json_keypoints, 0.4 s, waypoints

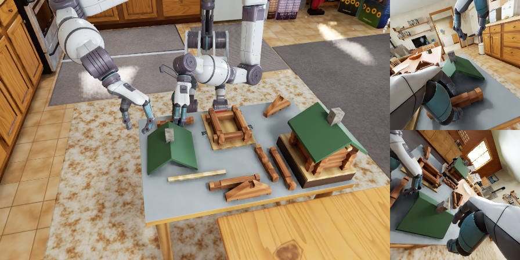R 785 -261 174, 35 -1 -94, 21 98 6, 45, tips 22 25 153, 30 90 155, 6 91 155. L 588 -146 32, 21 -22 -95, -96 -26 -15, 36, tips 21 -30 153, 29 -86 154, 5 -86 154. Base. Camera 1473 -38 823, -72 -2 -69, -2 100 0
{"right": {"points": [743.4, -258.8, 286.7, 778.0, -292.1, 172.1, 791.7, -229.0, 176.2], "thumb": [21.7, 25.4, 153.4], "index": [30.2, 90.4, 154.7], "middle": [5.6, 90.7, 154.8]}, "left": {"points": [563.8, -119.4, 146.6, 561.7, -153.0, 28.0, 615.2, -138.8, 36.3], "thumb": [21.3, -29.7, 152.9], "index": [29.3, -85.6, 154.4], "middle": [5.3, -86.4, 154.2]}, "base": [0.0, 0.0, 0.000]}

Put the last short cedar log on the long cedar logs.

{"right": {"points": [743.3, -258.8, 286.2, 777.8, -292.2, 171.6, 791.6, -228.7, 175.7], "thumb": [21.7, 25.2, 153.7], "index": [30.2, 91.0, 154.7], "middle": [5.7, 91.0, 154.8]}, "left": {"points": [563.8, -119.5, 142.5, 564.8, -152.5, 24.5, 612.0, -139.9, 31.7], "thumb": [21.3, -34.7, 152.9], "index": [30.3, -81.1, 154.4], "middle": [6.3, -81.4, 154.2]}}
